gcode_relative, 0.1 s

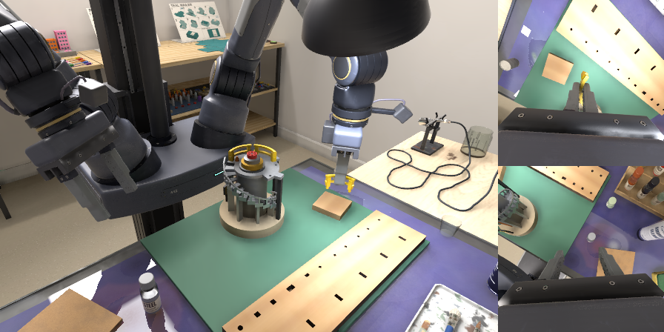R 363 -260 199, 35 25 -91, 57 -82 -1, 61. L 495 136 138, 0 0 -100, 54 -84 0, 6. Base. Camera 795 -361 488, -66 56 -51, 65 76 0

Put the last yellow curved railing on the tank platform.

T2 G91 G1 X-11.0 Y-10.3 Z9.7 A0.0 B-0.1 C-10.1 S6.9
